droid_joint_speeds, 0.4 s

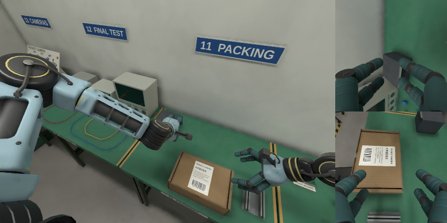R joints 33 67 -43 121 -85 58 -139, 422 -139 165, 14 66 -74, 99 -9 11, 79, tips 18 -48 131, 19 47 131, -19 48 132, -19 -48 131. L joints 111 39 -131 125 -150 60 -72, 528 122 180, 76 -7 -64, -64 6 -77, 24, tips 19 20 131, 19 -20 131, -19 -20 131, -19 20 131. Torso joints 727. Base. Camera 133 26 634, 70 24 -67, 32 -95 0

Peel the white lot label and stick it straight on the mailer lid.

[0.00, 0.00, 0.00, 0.00, 0.00, 0.00, 0.00, 0.29, 0.000, 0.000, 0.000, 0.000, 0.000, 0.000, 0.000, 0.000, 0.000, 0.000, 0.000, 0.000, 0.00, 0.00, 0.00, 0.02, 0.00, 0.01, 0.00, 0.79, 0.000, 0.000, 0.000, 0.000, 0.000, 0.000, 0.000, 0.000, 0.000, 0.000, 0.000, 0.000, 0.000, 0.000, 0.000, 0.000]
